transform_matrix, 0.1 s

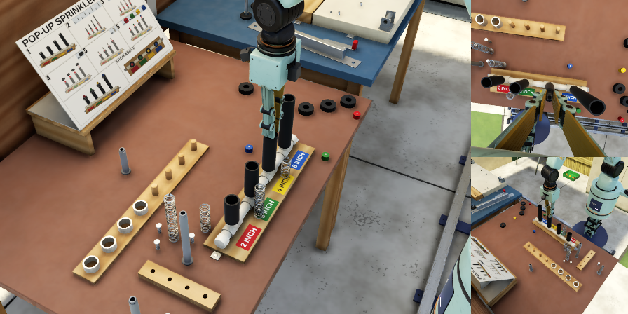R 667 -147 203, 0 0 -100, 0 -100 0, 18. Camera 251 834 1109, 34 -64 -69, -88 -47 0
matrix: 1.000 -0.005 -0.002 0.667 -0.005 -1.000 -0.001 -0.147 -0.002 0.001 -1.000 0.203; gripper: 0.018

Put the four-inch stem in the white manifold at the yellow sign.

matrix: 1.000 -0.005 -0.003 0.668 -0.005 -1.000 -0.001 -0.148 -0.003 0.001 -1.000 0.203; gripper: 0.039
